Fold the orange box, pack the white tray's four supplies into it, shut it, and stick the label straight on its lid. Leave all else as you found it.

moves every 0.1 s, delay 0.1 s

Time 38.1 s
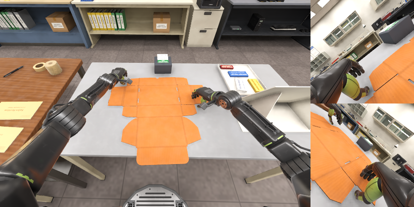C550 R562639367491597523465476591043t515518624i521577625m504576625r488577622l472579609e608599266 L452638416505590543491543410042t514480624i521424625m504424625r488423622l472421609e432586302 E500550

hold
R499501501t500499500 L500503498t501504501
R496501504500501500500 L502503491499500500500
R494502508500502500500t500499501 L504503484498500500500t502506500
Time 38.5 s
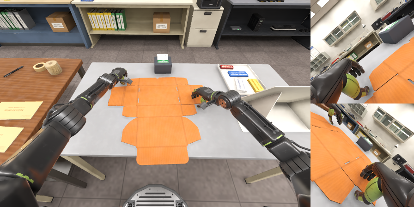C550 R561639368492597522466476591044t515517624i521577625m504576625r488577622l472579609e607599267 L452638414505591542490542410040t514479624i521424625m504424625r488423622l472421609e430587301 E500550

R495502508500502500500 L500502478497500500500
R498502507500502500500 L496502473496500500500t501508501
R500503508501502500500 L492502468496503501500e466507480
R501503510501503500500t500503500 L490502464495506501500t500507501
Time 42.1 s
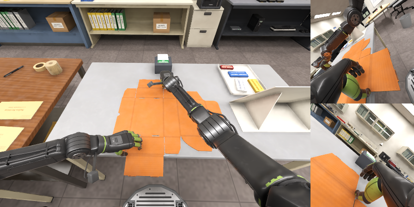C550 R516637407498592539492461592043t515519624i521577625m504576625r488577622l472579609e552594297 L477639298521597510410523463047t515486625i521424625m504424625r488423622l472421609e378580257 E500550

R501500497500500501500t504493501 L501504498t505499501
R504486490500498501500 L498488504500498498500t505498500
R508469481500496500500 L495471512500496498500t505498500
R515468468500492500500t500498500 L488468526502492498500t499498500
R520480454499487499500t497504499 L480480540502488498500t496499499e495483503
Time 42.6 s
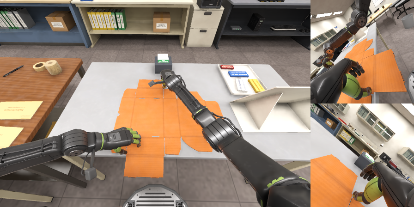C550 R518629400496592539488461591049t519512625i521577625m504576625r488577622l472579609e563601291 L476631302522597511412524459045t520484625i521424625m504424625r488423622l472421609e376575256 E500550

R522491445498484499500 L476490549502486498500t495499499e498489505
R522494442497483499500 L474494553502486499500
R523495441497483499500t499501500 L473495554502485499500
R523496441497483498500t499501500e558493469 L473495554503485498500
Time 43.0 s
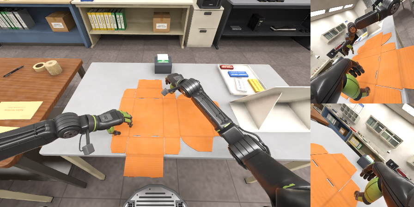C550 R526626377489593535467464587045t516516624i521577625m504576625r488577622l472579609e587606278 L464627324521596518423528443044t515482624i521424625m504424625r488423622l472421609e376572259 E500550

R520496441498483498500 L475495554503485498500
R515496439497482499500 L478495556503484499500
R506496439497482499500 L486496557502483499500
R496496439497483499500 L495496558503483499500
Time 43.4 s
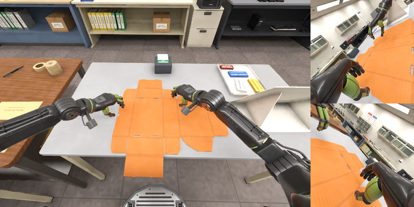C550 R533625351484595528445468577044t515517624i521577625m504576625r488577622l472579609e608600264 L454626349519595526439532427044t515482624i521424625m504424625r488423622l472421609e381577267 E500550

R486497440497483499500 L505495559503483499500
R480498442497483499500 L513495559503483499500
R476498443497483498500 L518496559503483499500
R475498443497483498500 L520496558503483499500
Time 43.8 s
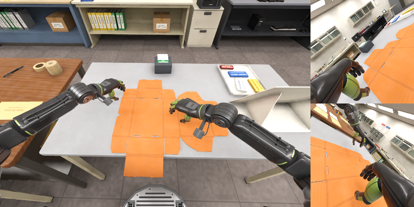C550 R526624326480596521427471562044t515517624i521577625m504576625r488577622l472579609e614597257 L457624375514594532459535416044t515482624i521424625m504424625r488423622l472421609e397587281 E500550

R475498443498483499500 L521495557503484499500e554510538
R475499442498484499500 L522496557503484499500e559503537
R477508449497486499500 L520506551503485499500e561501532
R480523460498489499500 L518522540503487500500e560502523
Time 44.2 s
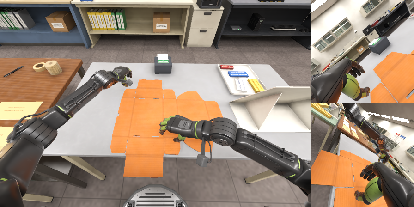C550 R514624301478597513413475543044t515517624i521577625m504576625r488577622l472579609e613600255 L465624401508592538481538410044t515482624i521424625m504424625r488423622l472421609e421589297 E500550

R486523474499493499500 L512523525502492500500
R494511489499497500500 L506510509
R498501497
hold
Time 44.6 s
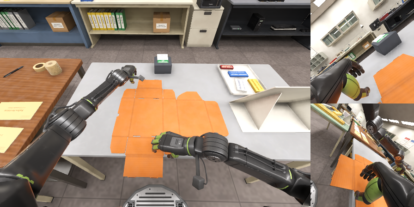C550 R509632292478597509410476536044t515517624i521577625m504576625r488577622l472579609e611603252 L469631410505592539490540409044t515482624i521424625m504424625r488423622l472421609e432589300 E500550

L500500499501499500500
hold
L501499499
R501500500
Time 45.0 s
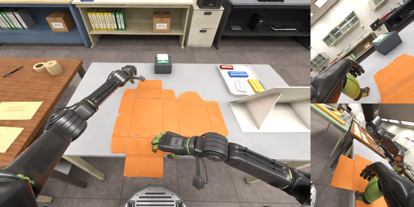C550 R509631292478597509410476536044t515517624i521577625m504576625r488577622l472579609e611603252 L469631410504591540491541409044t515482624i521424625m504424625r488423622l472421609e432589300 E500550

R501500500
hold
hold
R500508498500499500500 L499508498
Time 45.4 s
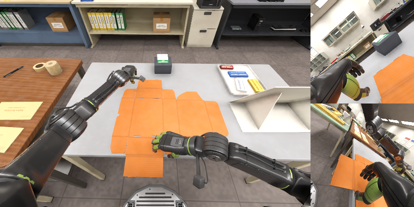C550 R510632292478597509410476536044t515517624i521577625m504576625r488577622l472579609e612602252 L469631410504591540491541409044t515482624i521424625m504424625r488423622l472421609e432589300 E500550

R500516497 L498516498
R499516498 L499516498
R499512499 L499511498
R499510499 L500509498499500500500
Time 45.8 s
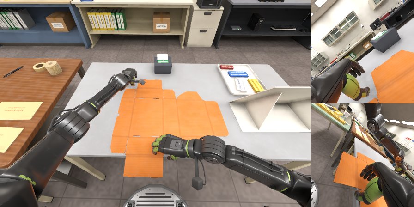C550 R510638292478597509410476535044t515517624i521577625m504576625r488577622l472579609e612603250 L469638409504591540491540409044t515482624i521424625m504424625r488423622l472421609e434591299 E500550

R499507499 L501507498
R499504500 Lt500501500
L499503498
Lt501503501
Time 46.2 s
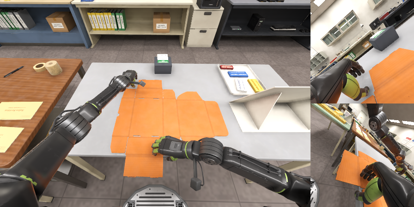C550 R509641292477597509410476535044t515517624i521577625m504576625r488577622l472579609e611604250 L469639409504592540490540409042t514480624i521424625m504424625r488423622l472421609e435591299 E500550

hold
R500499500 L499503498t501504501
R500498505500502500500 L499502492499500501500
R502498511500504500500 L498502485t502505501
R510498511500505500500 L490502481498501500500t501506501
R520499509501504499500 L480502480497502500500t501507500
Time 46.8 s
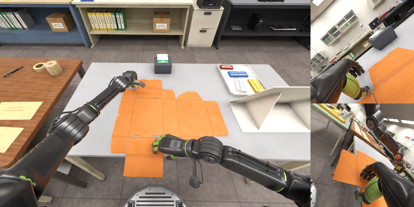C550 R510640295477597509411476539045t519517624i521577625m504576625r488577622l472579609e612603250 L469639405504592539490539408041t516479624i521424625m504424625r488423622l472421609e429594296 E500550

R527500511501503499500t493500500 L474503478497504501500
R530500514501504500500t490499500 L474503475496506501500t499507500
R532500519502505499500 L476503474496507501500t498507500
R533501523502506499500t485499501 L478503474496507501500t497506501
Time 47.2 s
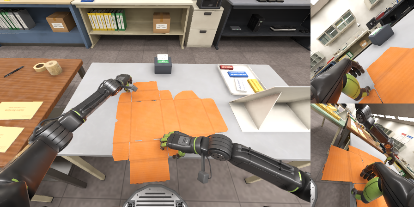C550 R521640298478597509414476545044t530517624i521577625m504576625r488577622l472579609e620595247 L459639396506594534483534408044t517482624i521424625m504424625r488423622l472421609e415594291 E500550

R533501528502507499500t479500501 L480504474496506501500e466492484
R533501532503508498500t472502501 L483505474496506501500
R534501536504508498500t465505501 L487505474495507501500
R534500539505508498500t457511501 L490505475495507501500
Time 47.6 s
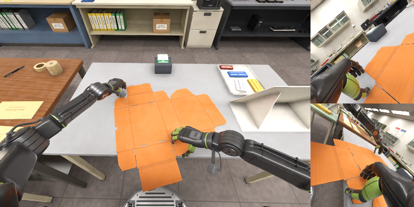C550 R532640306479597510421477556056t547505621i521577625m504576625r488577622l472579609e625589246 L451639386507595529475530408044t515483625i521424625m504424625r488423622l472421609e402591285 E500550

R534500543506507498500t452519501 L493505476496506501500
R533498545506507497500t444528503 L496505477496506501500
R530502540503506497500t447532501 L499505479497506501500t500504500
R520504527502506500500t485518495 L499505477498506500500
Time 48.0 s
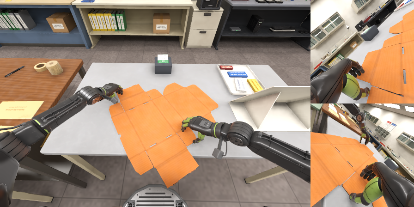C550 R545639320483597515429477566042t504519623i521577625m504576625r488577622l472579609e625586247 L448639375509597524466525410044t513482625i521424625m504424625r488423622l472421609e394588279 E500550

R515500519502506500500t497509498 L499504476499505500500t503506500
R511498514502506500500t502503500 L499504479500504500500
R506498508t503498501 L500504487t504508500
Rt505494502 L500504494
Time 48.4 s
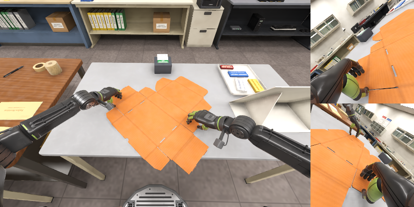C550 R551640328484597518435476572031t499530620i521577625m504576625r488577622l472579609e625586247 L448639367510597523460525412043t513481624i521424625m504424625r488423622l472421609e390587274 E500550

Rt507492503 Lt503507501
Rt513491503 Lt503507501
Rt513491503 Lt504507501
Rt512492502 Lt504507501
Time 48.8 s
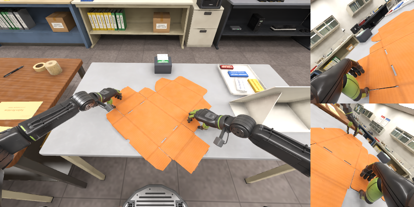C550 R551639329484597519435475572038t508523623i521577625m504576625r488577622l472579609e625586247 L448639366510597523460525412044t514482624i521424625m504424625r488423622l472421609e389586274 E500550

Rt509492502 B496500500
Rt507492501 B485501499
B471503498
Rt504491501 B457504497
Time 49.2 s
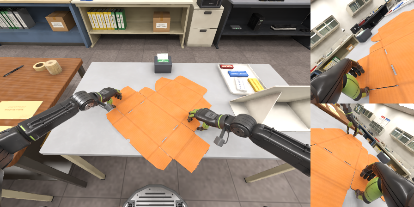C550 R551639328484597518435476572040t516521624i521577625m504576625r488577622l472579609e625586243 L448639366510597523460525412042t515481624i521424625m504424625r488423622l472421609e389586269 E500550

Rt503490501 Lt503510501 B447504496
Rt502490501 B443505496
Rt501492501 B445505496
Lt501507501 B451504496
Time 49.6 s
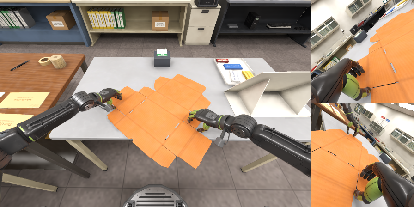C550 R551638329484597519435475572045t518516625i521577625m504576625r488577622l472579609e625586245 L448639366510597523460525412046t517484625i521424625m504424625r488423622l472421609e389586271 E500550

Rt500495500 Lt500506501 B462503497
Rt499499500 L500505501 B476502499
Rt498503499 Lt499505500
Rt498505499 Lt499504500
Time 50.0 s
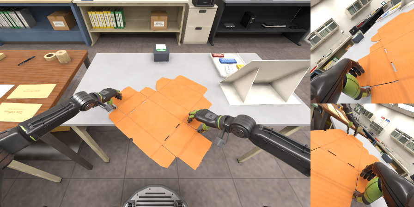C550 R551639329484597519435475572050t517511625i521577625m504576625r488577622l472579609e625586249 L448639367510597523460526412047t517485625i521424625m504424625r488423622l472421609e390587276 E500550

Rt498505499
Rt499503500 Lt498500500
Lt497496500
Lt497495499
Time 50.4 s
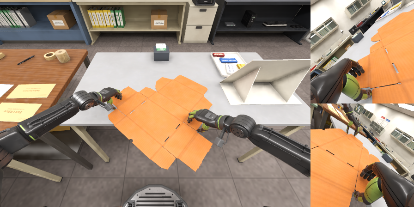C550 R551640328484597518435476572045t515516624i521577625m504576625r488577622l472579609e625586247 L448639366510597522460524412051t517490625i521424625m504424625r488423622l472421609e389586274 E500550

Lt496495499
Lt496494499
Lt497495500
Lt497496500
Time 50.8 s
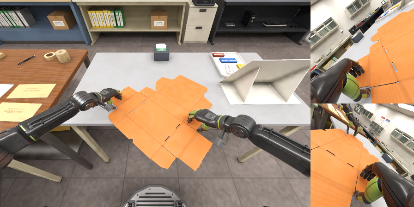C550 R551640328484597518435476572044t515517624i521577625m504576625r488577622l472579609e625586247 L448639366510597522460524412046t515484624i521424625m504424625r488423622l472421609e389586274 E500550

R500499501 L500500498500500500500
R501500507500503500500 L501501491500502500500
R502500515500506500500 L501502484500504500500
R504499521500508500500 L499502476500505500500t501502501
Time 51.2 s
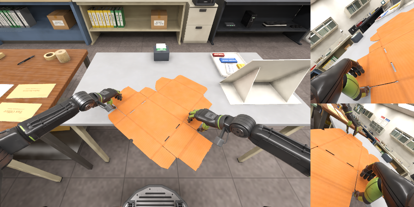C550 R552640330484597518437476574045t515517624i521577625m504576625r488577622l472579609e624588248 L448639364510597522458524412041t512479624i521424625m504424625r488423622l472421609e388586272 E500550

R506497527500510500500t500501500 L498501471500506500500t503504501
R505497532500510500500t500502500 L498501467500508500500t504505501
R504497535500510500500 L500502465500508500500t504506501
R503500538501509500500t495510499 L502502463500509500500t504506501
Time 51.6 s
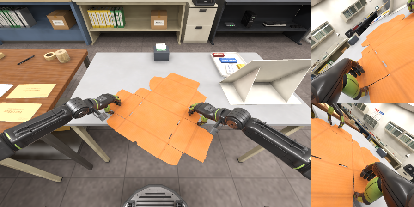C550 R554639343487597519448477582056t522505625i521577625m504576625r488577622l472579609e618594255 L448639352512597521450524417041t513480624i521424625m504424625r488423622l472421609e381582265 E500550

R501502541502508500500t492520500 L505503462499510500500
R499502543503508499500t487532500 L509506464499512499500t504504500
R496500545505507500500t484543500 L511508467499513499500t505502500
R493498545507506501500t480554502 L512506471499512499500t507498500
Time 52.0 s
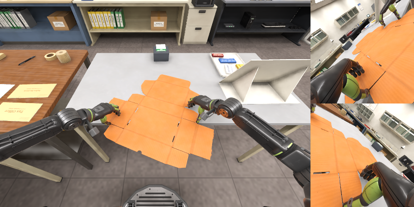C550 R555640356491598515459482590084t536477618i521577625m504576625r488577622l472579609e610599266 L449640337515597520437525426050t511488624i521424625m504424625r488423622l472421609e376577260 E500550

R500502502500499500500t477552507i500515500m500516500r500515500l500515499 L497501515499496500500t508495500 B500500500
Rt492501498 Lt503496500
Rt495479502 Lt500496500
Rt496472503m500503500 L501496496501500500500t499496500
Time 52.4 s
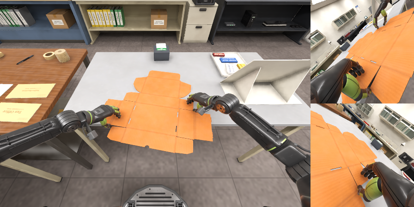C550 R555640355490598515460483590045t513530621i521590625m504590625r488590622l472592608e611598262 L449641336515597519438524425046t518485625i521424625m504424625r488423622l472421609e377577257 E500550

Rt498470502 Lt497498500
Rt500471500 Lt497500500
Rt501471499
Rt502473498
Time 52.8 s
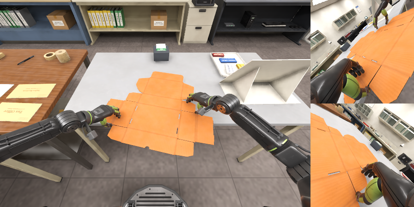C550 R555638356490598516460482590064t512512624i521591625m504591625r488592622l473592608e612598264 L449640337515597519438524426044t516482625i521424625m504424625r488423622l472421609e377578258 E500550

Rt502475497
Rt502477497 L501499499
Rt503481497
Rt503486497
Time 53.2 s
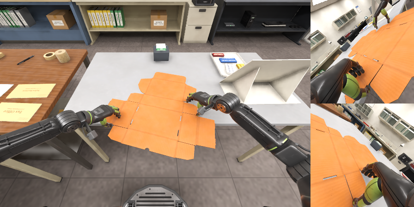C550 R555638356491598515460483590080t513496624i521591625m504591625r488592622l473592608e611597264 L449640337515597519438524426044t515482625i521424625m504424625r488423622l472421609e377578258 E500550

Rt502491497
Rt502496498
Rt502498499
R502507494t501510501i500490500m500491500r500491500l500490501
